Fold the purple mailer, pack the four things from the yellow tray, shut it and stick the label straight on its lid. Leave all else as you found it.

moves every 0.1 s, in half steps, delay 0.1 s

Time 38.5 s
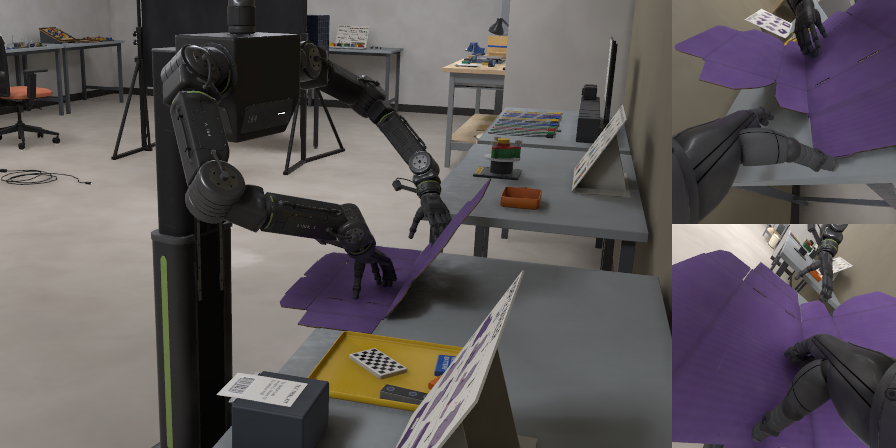C515 R522651680503600503557496582081t513487602i518590604m504589605r489590602l476588586e445586630 L563644758503599489480511597081t540508600i518389589m503388591r489387587l472396572e521563833

Lt483513492
Rt500510502 Lt494505495
Lt495502496
L499502497502498501500t499501498
Rt500508502 L492514498504486500500
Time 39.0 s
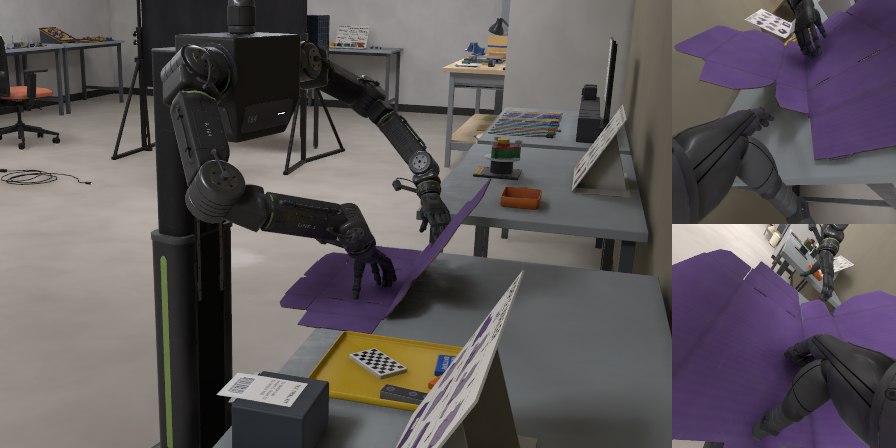C515 R522651680502600503557497582081t513489603i518590604m504590605r489590602l476588586e445586630 L563644758502599489480511597081t512531589i518390589m503389591r490388588l474397572e521563833

Rt500507501 L482526495504474500500
Rt499506501 L474532490504466500500
Rt499505500 L469532478502464501500
L466526454499470502500
L467518436500476500500
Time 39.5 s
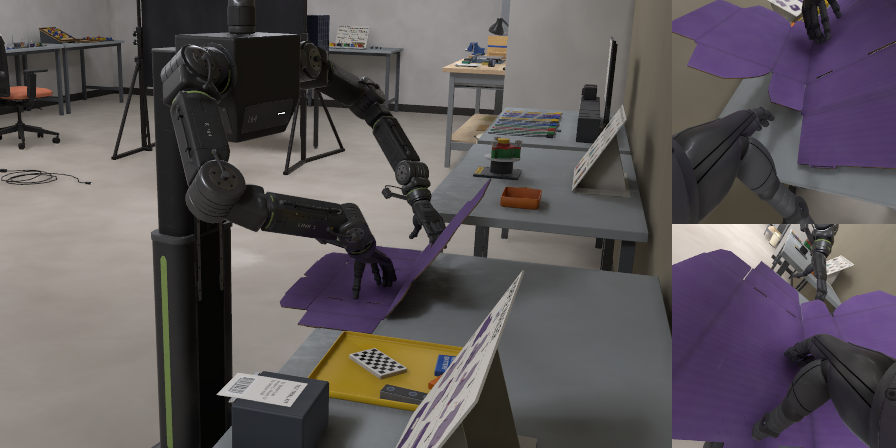C515 R522651680502600503557497582081t513488602i518590604m504590605r489590602l476588586e446586630 L559650756503600493462508592081t513531589i518390589m503389591r490388588l474397572e521564833

Rt499506501 L468504450500488500500
Rm499501501 L470490476501502498500
L465478497501518498500
L462474502500530500500
L460474494500534500500
